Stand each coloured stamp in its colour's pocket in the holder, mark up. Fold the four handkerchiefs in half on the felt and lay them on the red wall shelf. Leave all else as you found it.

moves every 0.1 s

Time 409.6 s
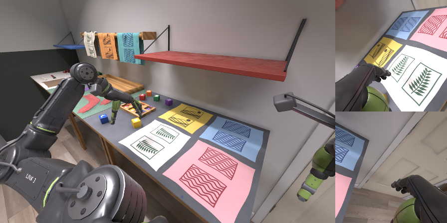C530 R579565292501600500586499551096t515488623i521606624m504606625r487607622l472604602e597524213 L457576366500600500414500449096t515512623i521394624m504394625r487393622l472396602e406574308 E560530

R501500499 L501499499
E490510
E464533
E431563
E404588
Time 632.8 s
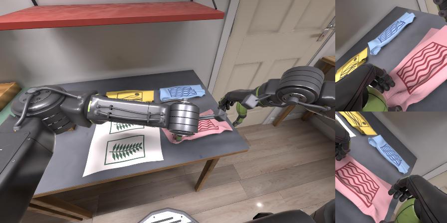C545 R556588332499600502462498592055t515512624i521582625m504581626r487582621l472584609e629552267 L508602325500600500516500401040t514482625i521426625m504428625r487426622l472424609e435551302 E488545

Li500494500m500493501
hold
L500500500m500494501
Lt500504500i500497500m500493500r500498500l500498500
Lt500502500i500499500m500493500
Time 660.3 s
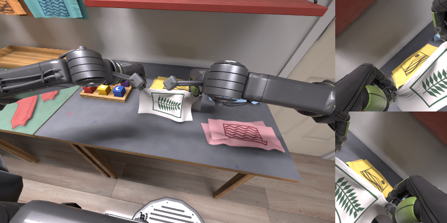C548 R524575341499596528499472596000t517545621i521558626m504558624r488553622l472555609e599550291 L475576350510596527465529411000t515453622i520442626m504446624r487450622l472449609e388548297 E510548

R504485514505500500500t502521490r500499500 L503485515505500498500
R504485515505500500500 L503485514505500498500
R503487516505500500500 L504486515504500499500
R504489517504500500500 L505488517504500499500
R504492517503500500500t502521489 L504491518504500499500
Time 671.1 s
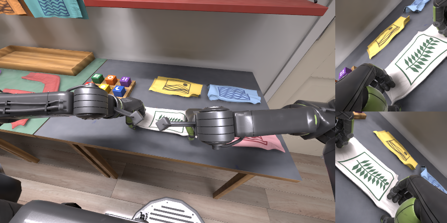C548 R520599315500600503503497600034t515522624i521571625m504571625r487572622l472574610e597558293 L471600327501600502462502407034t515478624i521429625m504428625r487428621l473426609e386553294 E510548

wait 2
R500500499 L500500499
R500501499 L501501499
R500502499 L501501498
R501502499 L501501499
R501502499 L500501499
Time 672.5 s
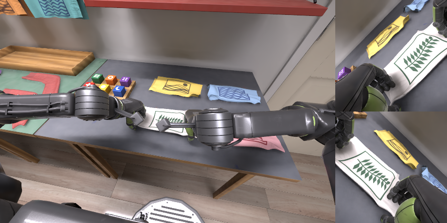C547 R520601316499600503503497600033t515523625i521571625m504571625r487572622l472574610e597559293 L471601327501600502462502407034t515477624i521429625m504428625r487428621l473426609e386554294 E510548

Rt500504500r500493500l500493500 Lt501498500r500506500l500506500
R501501500t501508498i500496499m500498499 Lt501491498i500504499m500502499
Rt500501500i501500500m500499500r500500499l501499500 Lt502484497i500508498m500504499
Ri500501500r500503500 L500501500t502482496i500509498m500504499r500502500
Lm500504500r500502500l500501500
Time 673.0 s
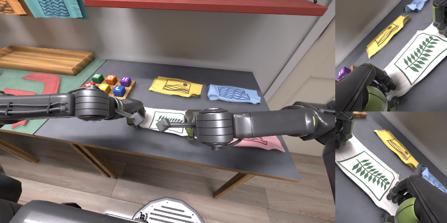C548 R520601316500600503503497600028t515526624i521569625m504569625r487569621l473571610e597559293 L471602327501600502462502407013t516463621i521437623m504432624r487434621l472432609e386554294 E510548

R501501499 Lt500502501i500500501m500502501r500503500l500503500
Rt499497500 L501501499t499507503i500497502r500504500l500504500
Lt499508503
L500501499500500500500r500503500l500503500
Rt499497501i500499500m500499500r500498500l500499500 Li500499501m500501501r500503500
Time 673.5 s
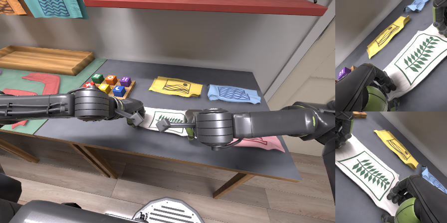C548 R520601316499600503503497600029t515526624i521569625m504569625r487569622l473572610e597559293 L471602328501600503462503408016t516467623i521437625m504434625r487438621l472437609e385554294 E510548

R500502499t500501500r500495500l500495500 Lt499503501i500499501r500501500l500501500
Rt500508499i500495499m500498500 Lt499505501i500497500m500499500r500497500l500497500
R501502498t501515496i500492498m500496499l500496500 Lt499506501i500496500r500493500l500494500
R501501499t502517496i500491498m500496499r500498500 Li500496500l500493500
Rt501511497m500496499r500498500l500498499 Lt499507501i500496501m500499501
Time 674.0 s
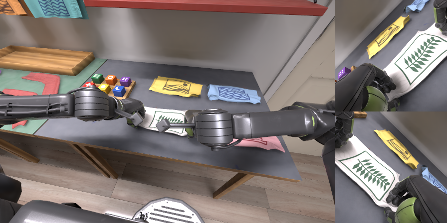C548 R520601316500600503503497600008t516540621i521560623m504566624r487564622l473566610e596559293 L471602328501600503462503408019t516468623i521434625m504434625r487433621l472431609e385554294 E510548

Rt499490503i500504502m500501501r500502500l500501499 Lt499506502i500498501r500500501l501500500
R501501499t499490504i500505502r500498500l500497500 L500501498t499505501i500500501m500501500r500501500l500502500
Rt499496502i500502501m500500501r500497500 Lm500501500r500501500
Rt500503500i500499500 Lt499505501
Rt500501500i500499500m500499500r500497500l500498500 Li500503500r500501500l500501500
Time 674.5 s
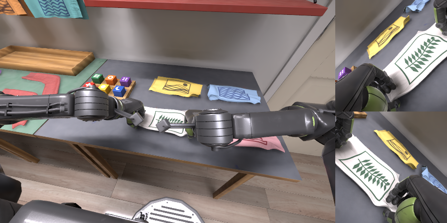C547 R520601316500600504503496600014t516535623i521562625m504565625r487561622l473563609e597559293 L471601328501600503462503408021t516470624i521434626m504435625r487434621l472432609e385554294 E510548

Rt500504499i500498500m500498500l500498500 Lt500499500i500504499r500506500l500506500
Lt500492498i500507498m500502499r500507500
R501501499r500499500 L500501498t501486496i500509497m500504499
Rt500501500l500499500
Rt501508498i500495499m500497500r500499500 Lt502483494i500508498m500505499l500501500
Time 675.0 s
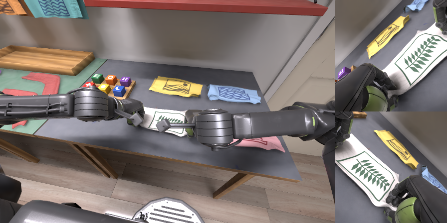C548 R520601316500600504503496600009t516538622i521560625m504564624r487559622l473561609e597559293 L471602327501600503462503408004t517459621i521444623m504437624r487441621l472438609e385554294 E510548

Rt502518493i500490496m500494498 Lt502481492i499510497m500507498r500501500l500502500
R500502499t503523490i500487495m500492498r500499500l500499500 L501501499t501482492i499510496m500507498
Ri500488496m500492498r500498500l500498500 Lt501482492i499512495m500506498r500502500l501503500
R500501499 L500501500i500513495m500505498r500503500
Rt502519490i499487495r500498500l500498500 Li500514495l500502500
Rt502521490i499486495m501494498r500497500l500498500 Lt502482491i500515495m500506498r500502500l500502500
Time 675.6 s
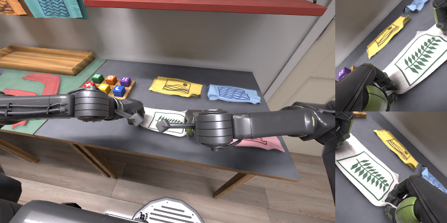C547 R520601316500600504503496600000t517544621i521557624m504559624r487557622l472559609e596559293 L471602327501600503462503408000t517456621i521442624m504441623r487444621l473442609e385554294 E510548

hold
Lt502481491r500501500
Rt502522489i498485494m500493497r500498499l500498500 Li498515494m501505499r500502500l500501500
Lt502480491l500501500
Li498516494m501505499
Lm500506498r500501500l500501500
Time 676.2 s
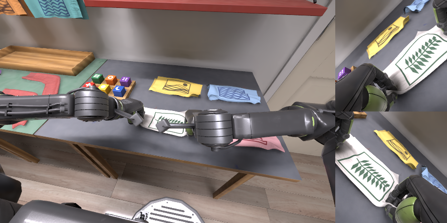C547 R520601316500600504503496600000t516544622i520557625m504559624r487554621l472556609e596559293 L471601327501600503462503408000t517455621i521442625m504443624r487447621l472444609e385554294 E510548

Rt503522489 Lt502480490i499517493r500501500l500502500
Lt502479490i499518493
Lm501506498r500501500
Rm501493497
Lt502478489m501507498r500501500l500501500
R501499500 L500500500
R501497501 L500498500500500500500r500501500
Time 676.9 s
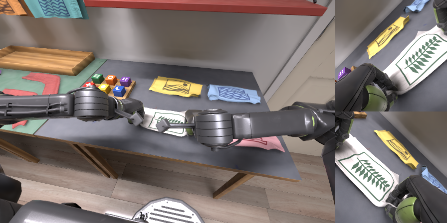C547 R520601316500600504503496600000t516544622i520557625m504558624r487554621l472555609e596559293 L471601327501600503462503408000t517456622i521443626m504444624r487448621l472447609e385554294 E510548

R501492502500499500500 L500493501i498518493
R501487502501499500500 L500489501501500500500
R501485502502499500500 L501485502502500499500i499519492m500506497r500501500
R501484502 L501484501l500501500
R502483504502499500500 L501483503502500499500t504477489
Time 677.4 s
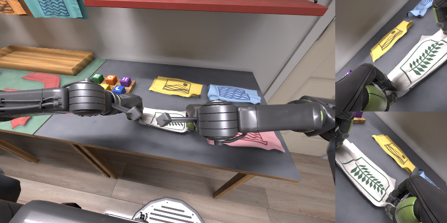C548 R521595317500600505501495600000t516544622i519558625m504558624r487554621l472555609e597555293 L471596328502600505462505408000t515456622i520443626m504446624r487449622l472447609e385552293 E510548

R502482506 L502482505
R502480509502499500500 L503480507502500499500
R503479511503499500500 L503479509503500499500i500520492m500506498
R504479513503500500500 L503479511503500499500t503477488
R504478514503500500500 L503478512503500499500r500501500l500501500
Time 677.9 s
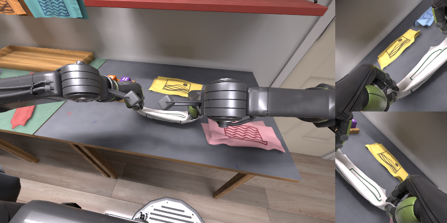C548 R522584323500600509500491600000t516544622i519558625m504558624r487554621l472555609e598549292 L472585333504600509462510408000t516453621i527445626m503446624r487450621l472448609e386549295 E510548

R503478513503499500500 L503478512503500499500i493517493m501507497
R503478513503499501500 L503477511e503491504
R504477512503499501500 L503477510502500500500r500501500e503490504
R504477511503499500500 L503477509503500499500i496518492e504491503
R503478510 L502477509503500499500
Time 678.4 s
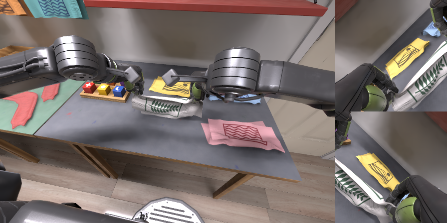C548 R523572330499599515498485599000t516544622i519558625m504558624r487554621l472555609e599543291 L474574340506599513462514409000t513451620i522445626m503446624r487451622l472449609e388545297 E510548

R502480509502499500500 L502478508t506480490
R501484506 L502484505501500500500
R502490503501500500500 L501490503501500500500
R501495501 Ll500501500
L501498499
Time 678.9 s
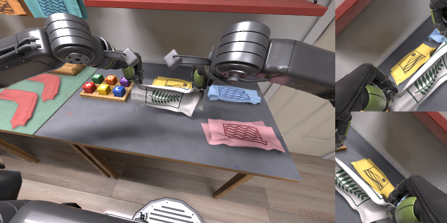C548 R524565334499599516497484599000t516544622i519558625m504558624r487554621l472555609e599540290 L474566343506599515462516409000t512451621i521445626m503445625r487451622l472449609e390542298 E510548

hold
hold
hold
L500499499
hold
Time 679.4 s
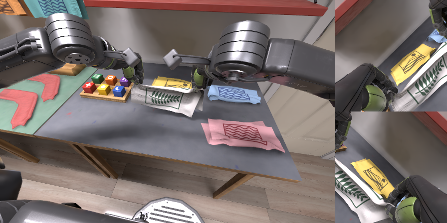C548 R524565334499599517497483599000t516544622i519558625m504558624r487554621l472555609e599540290 L474566343506599515462517409000t512451621i521445626m503445625r487451622l472450609e390542298 E510548

hold
hold
hold
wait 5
R501498499 L501498499
R501495499e500497500 L501494499e500495500
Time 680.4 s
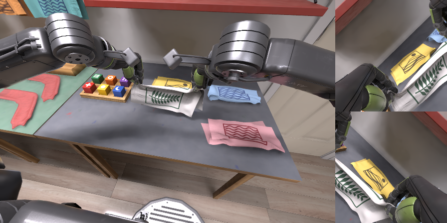C548 R524565334499599516497484599000t516544622i519558625m504558624r487554621l472555609e599540290 L474566343506599515462516409000t512451621i521445626m503445625r487451622l472450609e390542298 E510548

R501489499e500492500 L501489499e499489500
R501483499e500485500 L501483499e499483500
R501479499e500480500 L500479498e500480500
R501475498e500477500 L500475498e500478500
R501471498e500475500 L501471499e501476500
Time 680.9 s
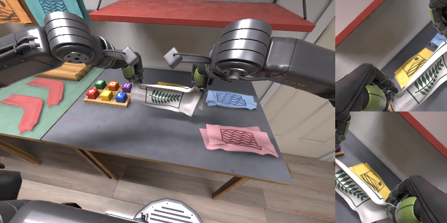C548 R524564334499599517497483599000t516544622i519558625m504558624r487554621l472555609e599541290 L474566343506599515462517409000t512451621i521445626m503445625r487451622l472450609e390543298 E510548

R500475499e500478500 L501475499e501478500
R500481499e500482500 L501481499e500482500
R501483499e501484500 L501482499e500484500
R501484499e501484500 L501483499e500484500
R501483498e501484500 L500483499e499484500
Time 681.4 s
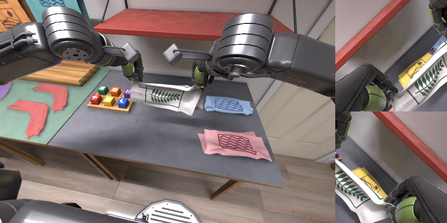C548 R524563334499599517497483599000t516544622i519558625m504558624r487554621l472555609e599539290 L474564343506599515462517409000t512451621i521445626m503445625r487451622l472450609e390541298 E510548

R501480498e500482500 L500480498e500482500
R501480499e500481500 L501479498e500481500
R501481499e500482500 L501481499e500482500
R501482499e500483500 L501482499e500483500
R501482498e500484500 L501482499e500484500
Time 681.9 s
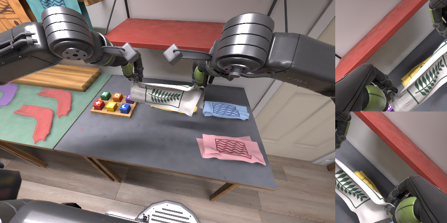C548 R524563334499599516497484599000t516544622i519558625m504558624r487554621l472555609e599540290 L474564343506599515462517409000t512451621i521445626m503445625r487451622l472450609e390542298 E510548

R501484498e500485500 L501483499e500485500
R501485499e500486500 L500485498e500486500
R501484499e500485500 L500484498e500485500
R501483499e500484500 L501482499e499485501
R501482498e500483500 L501482499e500483501
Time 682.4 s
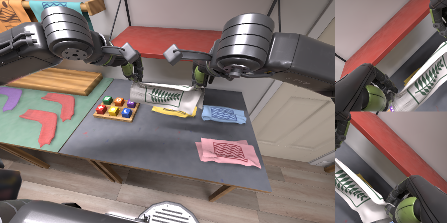C548 R524564334499599517497483599000t516544622i519558625m504558624r487554621l472555609e599540290 L474565343506599515462517409000t512451621i521445626m503445625r487451622l472450609e390542298 E510548

R501481498e500482500 L501481499e500481500
R501481499e500483500 L501481498e500482500
R501484499e500485500 L501484498e500484500
R500490498e501488500 L501490498e499487500
L500495499
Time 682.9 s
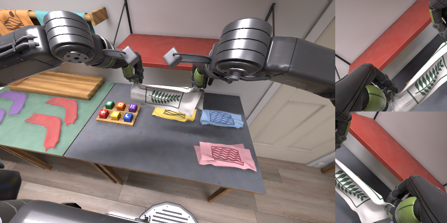C548 R524565334499599517497483599000t516544622i519558625m504558624r487554621l472555609e599540290 L474566343506599515462517409000t512451621i521445626m503445625r487451622l472450609e390542297 E510548

hold
hold
hold
hold
hold
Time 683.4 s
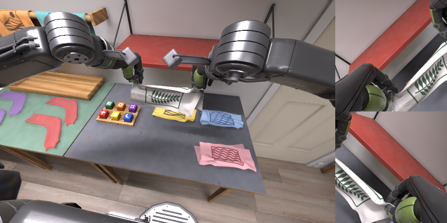C548 R524565334499599516497483599000t516544622i519558625m504558624r487554621l472555609e599540290 L474566343506599515462517409000t512451621i521445626m503445625r487451622l472450609e389542297 E510548

E499489
E496466
E493439
E492425
E493434
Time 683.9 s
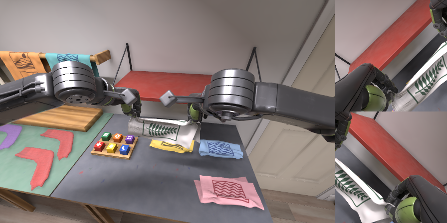C533 R521570332499599516494483598000t516544622i519558625m504558624r487554621l472555609e597545290 L471571339506599515465517408000t512451621i521445626m503445625r487451622l472450609e388547291 E509534

hold
hold
hold
hold
hold
hold
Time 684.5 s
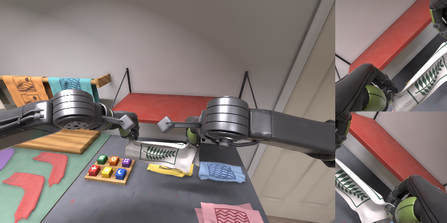C528 R519573331499599516493483598000t516544622i519558625m504558624r487554621l472555609e596547291 L469574338506599516466517407000t512451621i521445626m503445625r487451622l472450609e387549289 E508528

hold
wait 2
R501495499 L501496499
R502491499501500500500 L501491499501500500500
R501485500502500500500 L501485499502500499500
R501479500502500500500 L501479500502500499500
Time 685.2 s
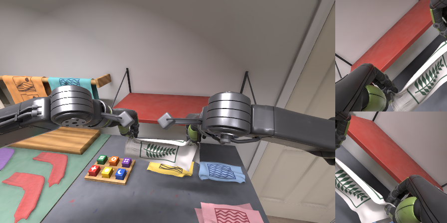C528 R520569332499598518493482598000t516544622i519558625m504558624r487554621l472555609e596546290 L470570339506598517466518408000t512451621i521445626m503445625r487451622l472450609e387548289 E508528

R501473500503500500500 L501473501503500499500
R502469501503500500500 L502469501503500499500
R502467502503500500500 L502467501503500499500
R502467503504500500500 L502466502504500499500
R501467503505500501500 L501467503504500499500
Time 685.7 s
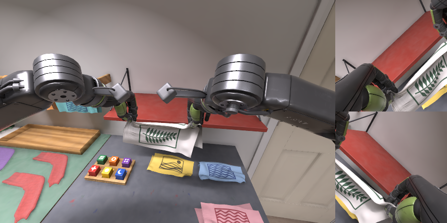C528 R520555333499597523493477597000t516544622i519558625m504558624r487554621l472555609e594537289 L470556340508597522466523409000t512451621i521445626m503446625r487451622l472450609e390543291 E508528

R501468504505500501500 L502468504504500499500
R502468505505500500500 L501468505505500499500e506487502
R503469505505500500500 L502468505505500498500e505487501
R502472505504500501500 L502472505504500498500
R502478504504500501500 L502478504503500499500
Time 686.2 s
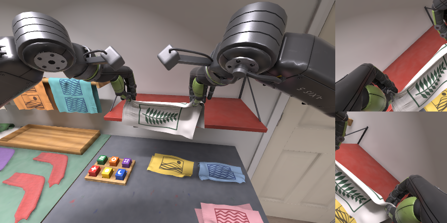C528 R520537337498595531494469595000t516544622i519558625m504558624r487554621l472555609e593530288 L470538344511595530467532411000t512451621i521445626m503446625r487451622l472450609e393537292 E508528

R502484502 L501484502503500499500
R501490501502500500500 L501489500
R501494500
L501498499
R501499498
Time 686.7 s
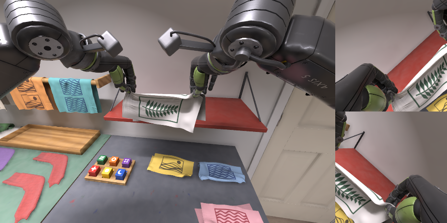C528 R521532338498594534494466594000t516544622i519558625m504558624r487554621l472555609e592528287 L470533345512594532468534412000t512451621i521445626m503446625r487451622l472450609e394536292 E508528

hold
hold
hold
hold
hold
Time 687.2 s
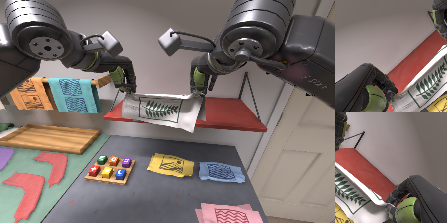C528 R521532338498594534494466594000t516544622i519558625m504558624r487554621l472555609e592528287 L471534345512594532468534412000t512451621i521445626m503446625r487451622l472450609e394536292 E508528

L501499498
hold
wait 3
B505504500
B516512500
B529521499
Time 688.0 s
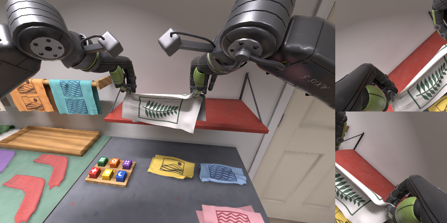C527 R520532339497594535494465593000t516544622i519558625m504558624r487554621l472555609e591529289 L470533346512594533467535412000t512451621i521445626m503446625r487451622l472450609e392536295 E508528

B539528499
B543531499
B542530499
B535526499
B524518499
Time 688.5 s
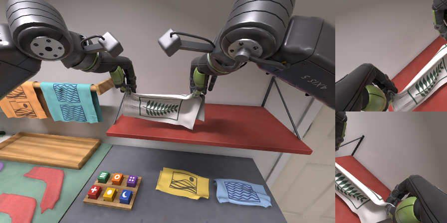C528 R521533338498594533494466594000t516544622i519558625m504558624r487554621l472555609e594528282 L471534345513594531468534412000t512451621i521445626m503446625r487451622l472450609e396535288 E508528

B511508500
hold
hold
L501499499
hold
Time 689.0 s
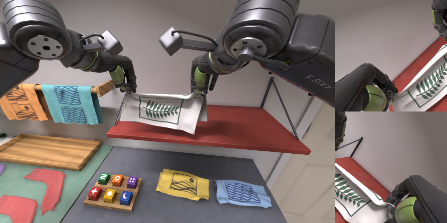C527 R521532338497594535494465593000t516544622i519558625m504558624r487554621l472555609e592528288 L471533345512594533467535412000t512451621i521445626m503446625r487451622l472450609e393535294 E508528

hold
hold
hold
hold
hold
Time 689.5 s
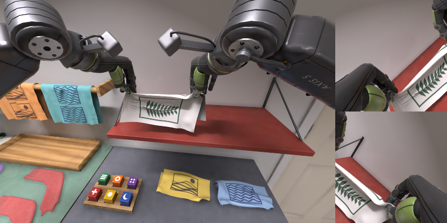C528 R521532338498594534494466594000t516544622i519558625m504558624r487554621l472555609e592528287 L470534345512594532468534412000t512451621i521445626m503446625r487451622l472450609e394536292 E508528

hold
hold
hold
hold
R501500501 L501500501
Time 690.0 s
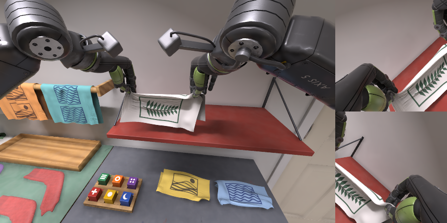C528 R521532338498594534494466594000t516544622i519558625m504558624r487554621l472555609e592528287 L470534345512594532468534412000t512451621i521445626m503446625r487451622l472450609e394536292 E508528

R501502503 L502501503
R502504508 L503503509
R503506514 L503505514
R504508518 L503508518
R504509520 L504509520
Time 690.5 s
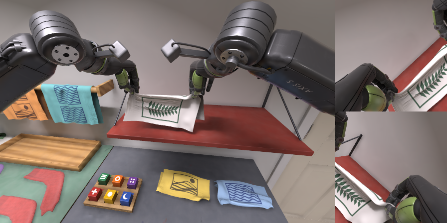C528 R521536346498594534494466594000t516544622i519558625m504558624r487554621l472555609e592531288 L471537353512594532467534412000t512451621i521445626m503446625r487451622l472450609e395538295 E508528

R504509520 L504508520
R504509519 L504507519
R503508517 L504507517501499500500
R503507516 L504507516
R503507515 L503506515
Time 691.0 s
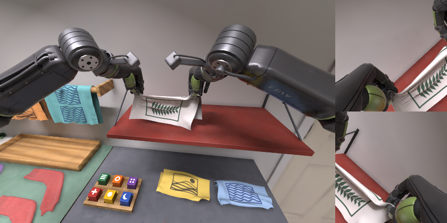C528 R523541357498594534494466594000t516544622i519558625m504558624r487554621l472555609e591535290 L473542364512594532468534412000t512451621i521445626m503446625r487451622l472450609e398540298 E508528

R503507515 L503507514
R504507514 L503507514
R503507514 L503506515e506501505
R503507514 L503507514
R503507513 L503506513
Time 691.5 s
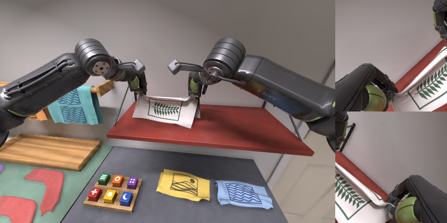C528 R524545365498594534494466594000t516544622i519558625m504558624r487554621l472555609e590538292 L474546372512594532468534412000t512451621i521445626m503446625r487451622l472450609e401542301 E508528

R503507513500500500500 L503507513500500501500
R503507513 L503507513
R503508512 L503508513500500500500
R503508512499500500500 L503508512
R503508513 L503507512499500500500
